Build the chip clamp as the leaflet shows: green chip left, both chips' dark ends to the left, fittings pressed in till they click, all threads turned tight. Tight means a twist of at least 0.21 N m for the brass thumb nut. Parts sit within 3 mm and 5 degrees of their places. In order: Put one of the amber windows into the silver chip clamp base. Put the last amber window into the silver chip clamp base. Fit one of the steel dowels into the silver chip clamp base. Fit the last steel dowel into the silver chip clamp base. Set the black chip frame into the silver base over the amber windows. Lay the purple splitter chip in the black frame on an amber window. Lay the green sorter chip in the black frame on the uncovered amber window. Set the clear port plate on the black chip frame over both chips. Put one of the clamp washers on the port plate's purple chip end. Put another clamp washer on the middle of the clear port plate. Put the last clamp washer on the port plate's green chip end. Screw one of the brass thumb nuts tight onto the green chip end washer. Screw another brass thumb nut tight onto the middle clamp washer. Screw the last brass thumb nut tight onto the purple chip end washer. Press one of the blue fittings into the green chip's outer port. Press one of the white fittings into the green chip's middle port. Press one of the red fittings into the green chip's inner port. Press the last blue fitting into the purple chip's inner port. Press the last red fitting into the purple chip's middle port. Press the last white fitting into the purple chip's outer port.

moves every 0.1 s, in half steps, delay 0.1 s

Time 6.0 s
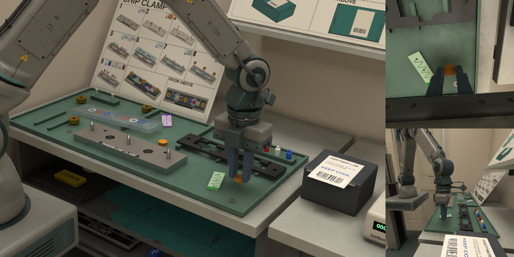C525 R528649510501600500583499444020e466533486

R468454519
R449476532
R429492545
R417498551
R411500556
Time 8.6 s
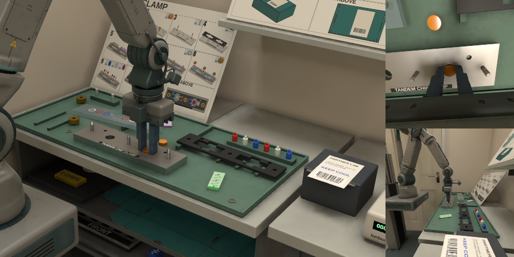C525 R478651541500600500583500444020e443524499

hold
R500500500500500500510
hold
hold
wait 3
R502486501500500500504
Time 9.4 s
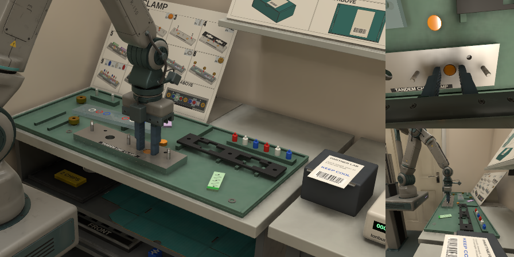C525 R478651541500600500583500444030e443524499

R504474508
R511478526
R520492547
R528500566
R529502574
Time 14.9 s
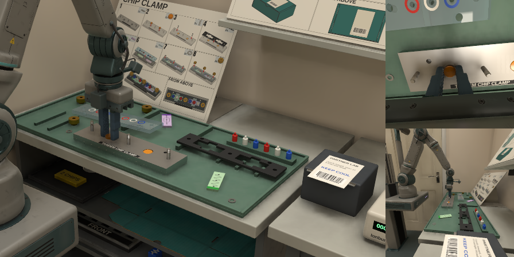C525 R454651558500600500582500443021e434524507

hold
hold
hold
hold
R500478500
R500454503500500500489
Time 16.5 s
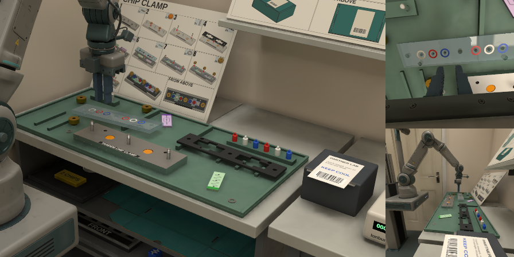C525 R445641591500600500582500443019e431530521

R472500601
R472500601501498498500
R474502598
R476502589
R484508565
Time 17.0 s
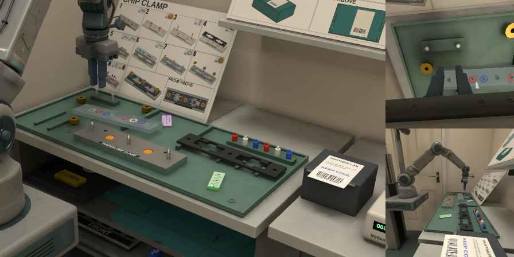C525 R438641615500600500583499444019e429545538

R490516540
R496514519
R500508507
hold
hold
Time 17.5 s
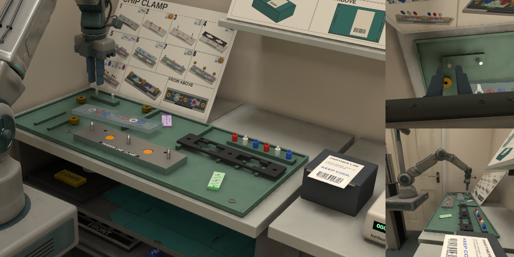C525 R435644627500600500583500444019e428553545

hold
R500516500
R502532501
R502538501
R500530500
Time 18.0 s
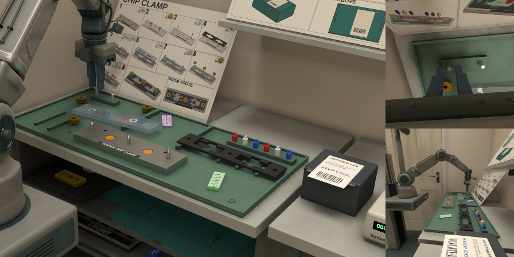C525 R435648628500600500583500444019e428555546

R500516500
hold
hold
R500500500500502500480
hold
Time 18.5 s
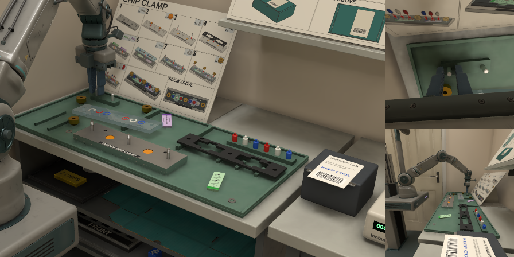C525 R435651628500600500583500444019e428556547

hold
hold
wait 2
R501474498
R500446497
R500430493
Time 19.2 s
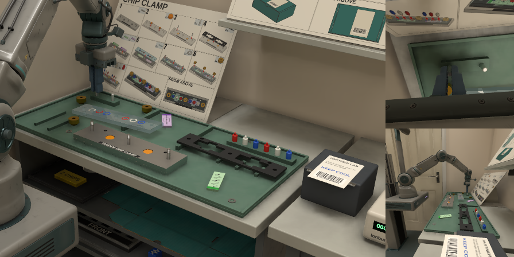C525 R435648628500600500582500443007e428556547

R503436482
R511458458e512454461
R517480433
R523492410
R524498398
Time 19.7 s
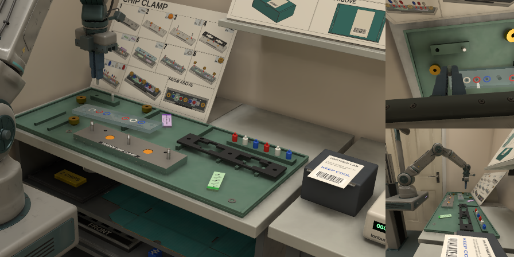C525 R438636617500600500582500443006e429544538

R526498392
R527500393
R525500394
R525500394
R525498394
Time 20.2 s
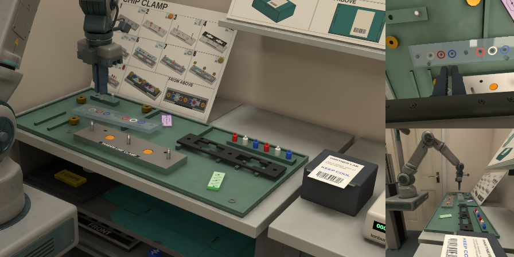C525 R444636592501600501582500443006e430529519

R524500398
R519512417
R514524441
R510540467
R504546485
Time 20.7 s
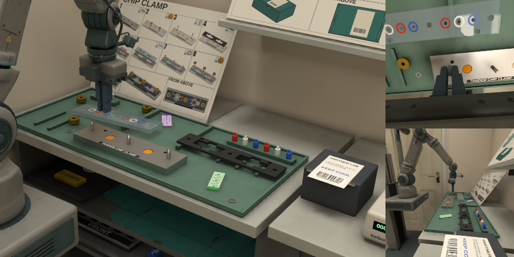C525 R449639568501600500582500443006e429522505

R501534496
R500516500
hold
hold
hold
hold
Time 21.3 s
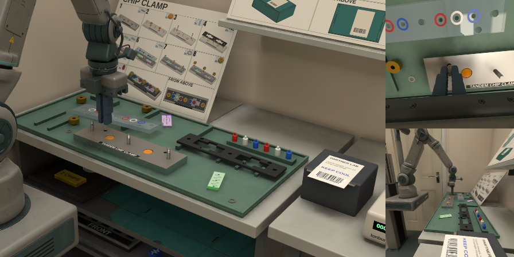C525 R450646566501600500582500443006e431524508

R499502502502500501500
hold
R502502501
R502502501
R500506500
R498510499
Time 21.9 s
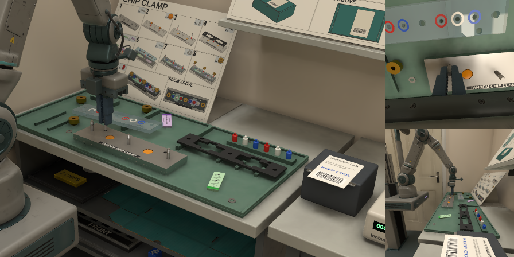C525 R450646567500600501582500443006e432524508

hold
R500502500
hold
hold
R500506500
R500512500
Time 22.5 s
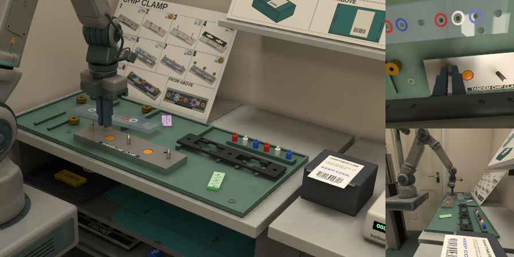C525 R450648567500600501582500443006e432524509

hold
hold
hold
R500500500500500500512
hold
hold
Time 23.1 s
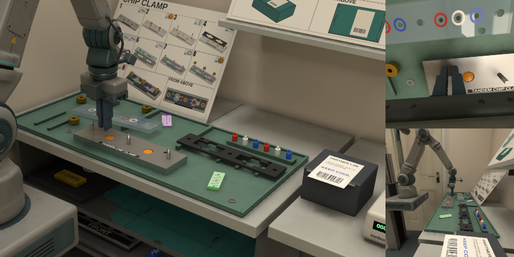C525 R450649567500600501582500443011e433525510

hold
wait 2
R500478500
R501458506
R500456520
R497470540
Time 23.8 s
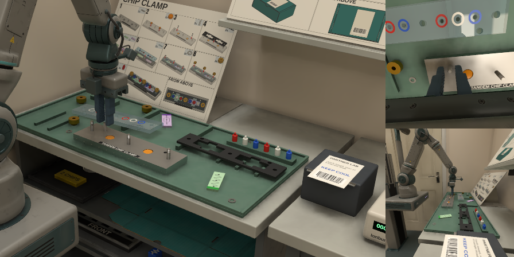C525 R450646567500600501582500443018e431523508

R497486570
R496496592
R497502605
R494500608
R494500608
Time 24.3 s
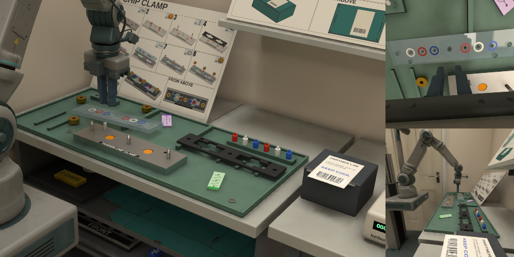C525 R449641586500600500582500443018e432529518

R495500606
R496502602
R496502592500500500500
R497510570
R499516544
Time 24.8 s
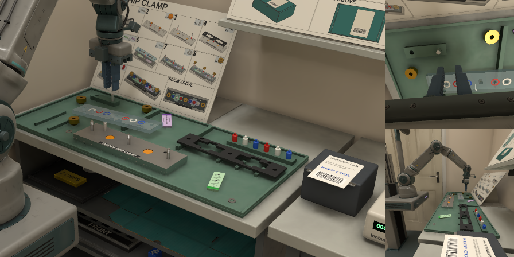C525 R448641613500600500582500443018e434543535

R498514519501498498500
R499508504
hold
hold
hold
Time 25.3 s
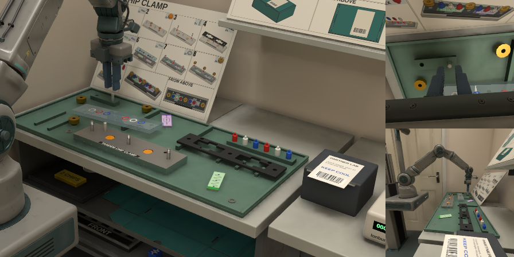C525 R447644619500600500583500444018e433548540

hold
R502516501
R502530501499502502500
R502536501
R500528500
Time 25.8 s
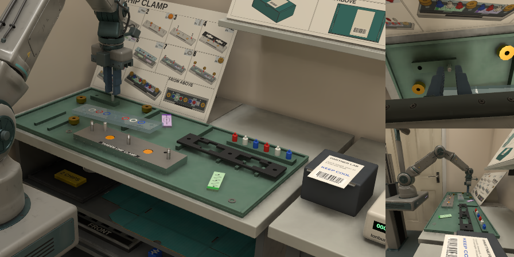C525 R448648619500600500582500443018e434550541

R498518499
hold
hold
R500498500500500500482
hold
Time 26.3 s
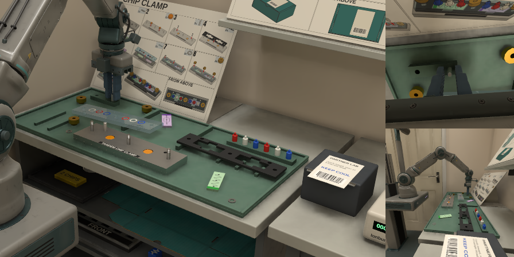C525 R447651619500600500582500443018e434552543

hold
hold
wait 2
R501472498
R501444498
R503430492
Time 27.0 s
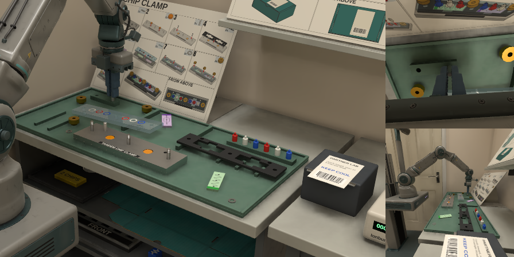C525 R448647619500600500582500443006e434551542

R508440483
R521460458500500500500
R533480435
R545492416e523454440
R551498405
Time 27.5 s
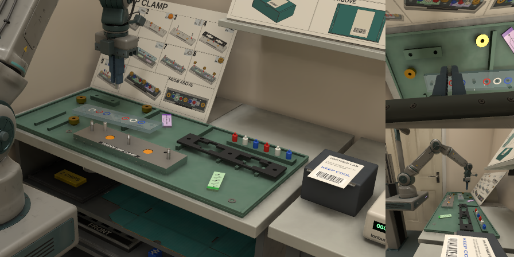C525 R453636609500600500582500443006e435541533

R553500399
R550500400
R550500400
R550500400
R550498400
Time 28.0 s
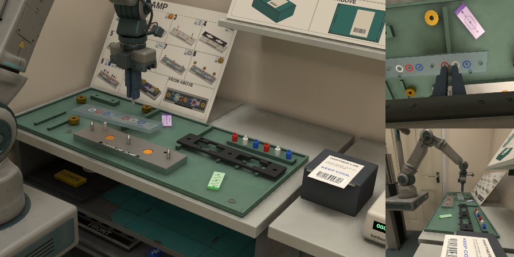C525 R466636583500600500582500443006e439530516

R550498403
R550500403
R551500401
R551500401
R548502406
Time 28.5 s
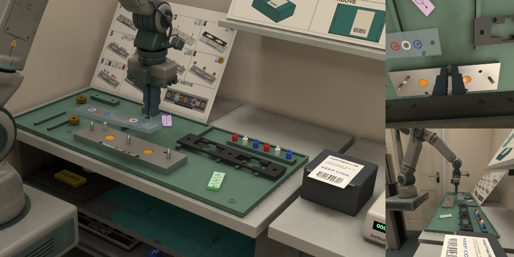C525 R480636557500600500582500443006e440523501

R539510422
R529522442
R517538468
R508548486
R502536497
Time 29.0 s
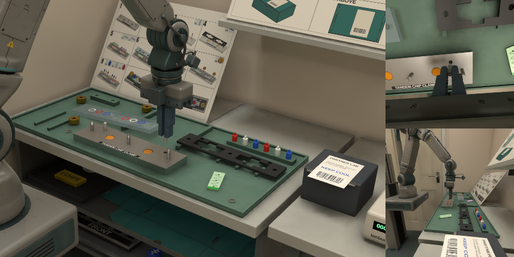C525 R488642541500600500582500443006e443522495

R500516500
hold
hold
hold
R500502500
R500506500
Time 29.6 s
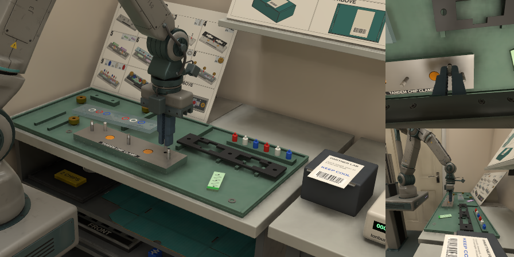C525 R488646541500600500582500443006e445524497

R498510499
R498510499
R500506500
hold
hold
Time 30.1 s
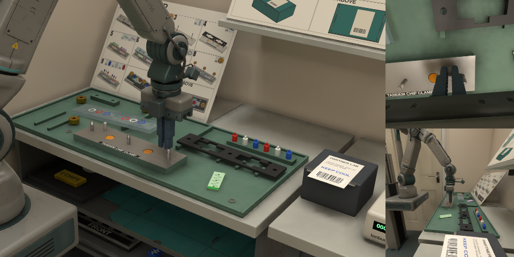C525 R488648541500600500582500443006e446525497

R500506500
R500512500
hold
hold
R500502500
hold
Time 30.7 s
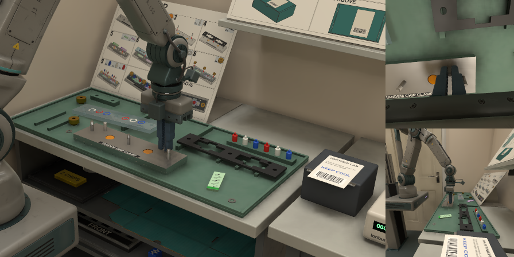C525 R488649541500600500582500443006e447525498

R500502500500500500512
hold
hold
hold
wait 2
R500478500
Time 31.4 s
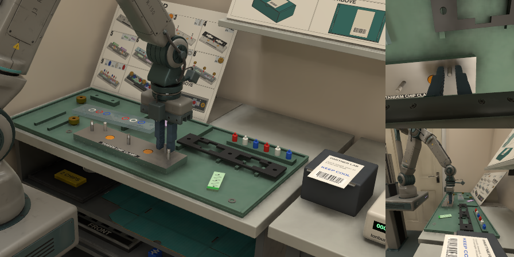C525 R488650541500600500582500443018e447525498

R503458500500504500540
R514456501500520500540
R533468502500540500532
R556484505500564500500
R571494505500584500500
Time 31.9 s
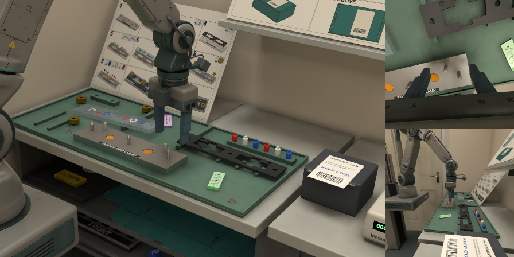C525 R491642541500600500573500432068e444523496

R578500506499594502500
R580502507500598503500
R581500505502600501500
R581502505500598500500
R571506505500586500500
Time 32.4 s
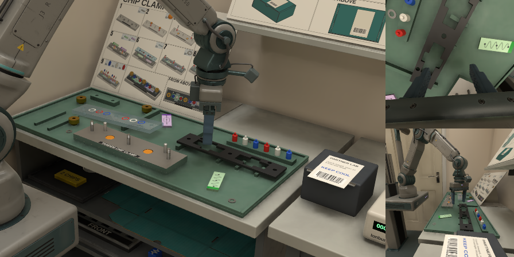C525 R514641543498600500488500401068e452530504

R558516506501572498500
R539528502501548498500e528528516
R522534501500526500500
R508526499500510500500
R500512500
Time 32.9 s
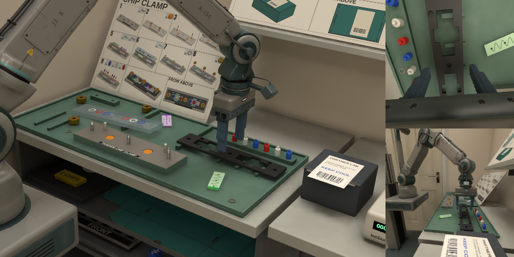C525 R525647544498600501443500418068e460539511

hold
R500502500
hold
R500500500
R500500500
R500510500
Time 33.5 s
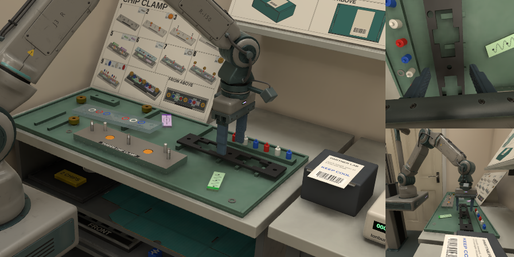C525 R525648544498600501443500418068e461539511

R500522503
R499526502502500501500
R500522500
R501512498
hold
